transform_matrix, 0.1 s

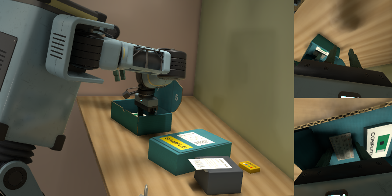R 503 -8 815, 6 -1 -100, 16 99 0, 72. L 562 257 946, 9 -25 -97, 94 35 0, 37. Base. Camera -708 -1408 1444, 63 73 -27, 77 -64 7
right matrix: -0.986 0.157 0.055 0.503 0.157 0.988 -0.009 -0.008 -0.056 0.000 -0.998 0.815; gripper: 0.072
left matrix: -0.335 0.938 0.087 0.562 0.905 0.346 -0.247 0.257 -0.261 -0.004 -0.965 0.946; gripper: 0.037
base: 0.000 0.000 0.000

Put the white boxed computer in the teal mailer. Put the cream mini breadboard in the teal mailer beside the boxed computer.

right matrix: -0.986 0.157 0.055 0.503 0.157 0.988 -0.009 -0.008 -0.056 0.000 -0.998 0.817
left matrix: -0.335 0.938 0.087 0.562 0.905 0.346 -0.246 0.257 -0.261 -0.004 -0.965 0.946
